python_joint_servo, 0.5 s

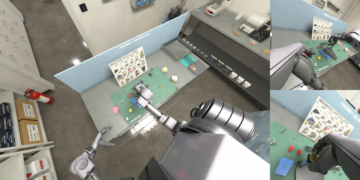R joints -14 1 103 -17 -54 29, 404 -316 146, 3 -1 -100, 92 -39 3, 35, tips 15 22 124, 23 72 125, 5 72 125, -11 40 66, -27 38 60. L joints -14 6 120 60 -90 8, 298 94 244, -50 -67 -55, -86 47 21, 96, tips 15 12 123, 26 -105 124, 5 -106 125, -16 -106 122, -40 -102 103. Torso joints 752. Base. Head -48 66. Camera 200 -44 962, 27 -30 -91, -74 -67 0
right.servo_j([-0.239, 0.014, 1.795, -0.300, -0.943, 0.513])
right.gripper.move(0.035)
right.move_thumb(0.015, 0.022, 0.124)
right.move_index(0.023, 0.072, 0.125)
right.move_middle(0.005, 0.072, 0.125)
right.move_ring(-0.011, 0.040, 0.066)
right.move_little(-0.027, 0.038, 0.060)
left.servo_j([-0.244, 0.103, 2.093, 1.047, -1.573, 0.137])
left.gripper.move(0.096)
left.move_thumb(0.015, 0.012, 0.123)
left.move_index(0.026, -0.105, 0.124)
left.move_middle(0.005, -0.106, 0.125)
left.move_ring(-0.016, -0.106, 0.122)
left.move_little(-0.040, -0.102, 0.103)
torso.move(0.752)
base.move(0.000, 0.000, 0.000)
head.move(-0.837, 1.152)

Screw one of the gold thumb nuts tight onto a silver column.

right.servo_j([-0.211, 0.391, 1.843, 0.735, -1.021, -0.582])
right.gripper.move(0.036)
right.move_thumb(0.015, 0.021, 0.124)
right.move_middle(0.005, 0.073, 0.125)
right.move_ring(-0.012, 0.040, 0.065)
right.move_little(-0.027, 0.037, 0.059)
left.servo_j([-0.243, 0.104, 2.093, 1.047, -1.573, 0.137])
